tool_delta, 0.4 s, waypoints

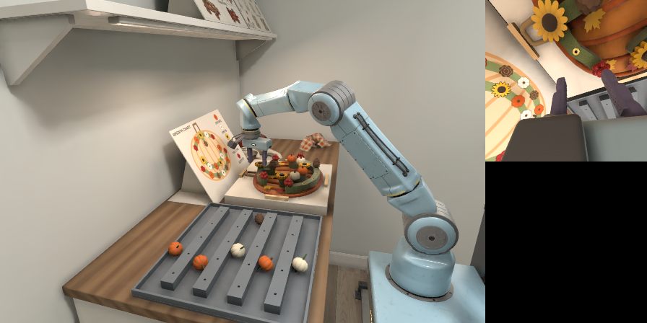R 20 375 1066, 1 100 6, 83 3 -56, 49. Base. Camera 1363, -1 34 94, 100 4 0

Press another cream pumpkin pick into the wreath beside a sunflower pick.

R382545493501476444500 B500500500
